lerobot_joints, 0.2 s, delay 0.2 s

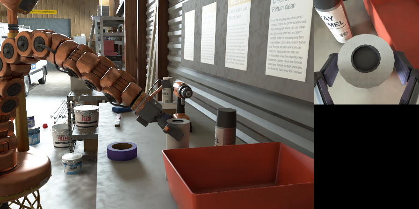R joints -5 10 -2 20 54 8 119, 771 186 147, 71 40 -59, 49 -87 0, 86. Torso joints 643. Camera 1208 -566 401, -56 81 -19, 82 57 1
{"j1.pos": -5.3, "j2.pos": 10.0, "j3.pos": -2.1, "j4.pos": 20.4, "j5.pos": 54.0, "j6.pos": 8.3, "j7.pos": 118.6, "grip.pos": 90, "t1.pos": 642.9}

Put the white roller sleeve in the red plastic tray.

{"j1.pos": -6.4, "j2.pos": 10.2, "j3.pos": -1.5, "j4.pos": 20.7, "j5.pos": 54.2, "j6.pos": 7.7, "j7.pos": 117.2, "grip.pos": 90, "t1.pos": 643.0}
